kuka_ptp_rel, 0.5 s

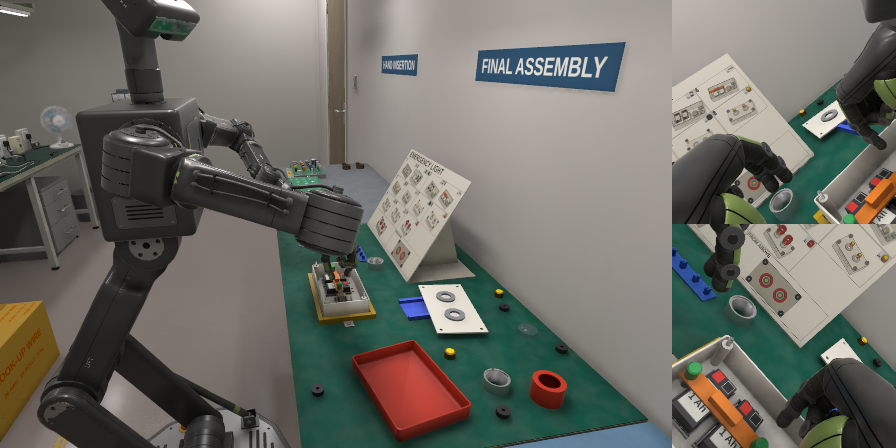R joints 76 25 -106 119 30 -76 92, 405 -12 73, 0 0 -100, 97 25 0, 12, tips 15 28 124, 15 67 126, 6 44 75, -10 40 66, -22 40 59. L joints 60 67 -99 137 -8 -47 90, 391 136 119, 30 -27 -92, -87 33 -38, 61, tips 15 -9 125, 23 -85 126, 6 -84 125, -10 -40 66, -22 -39 60. Torso joints 459. Base. Camera 234 -902 564, 17 91 -37, 98 -19 -1

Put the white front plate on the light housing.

R: GRIP(96.0)
R: SET_thumb({thumb_x -0.3, thumb_y -55.3, thumb_z -18.8})
R: SET_index({index_x 5.0, index_y 50.8, index_z -17.3})
R: SET_middle({middle_x -1.5, middle_y 81.4, middle_z 30.4})
R: SET_ring({ring_x -3.4, ring_y 83.5, ring_z 40.0})
R: SET_little({little_x -9.8, little_y 82.4, little_z 27.9})
L: GRIP(60.8)
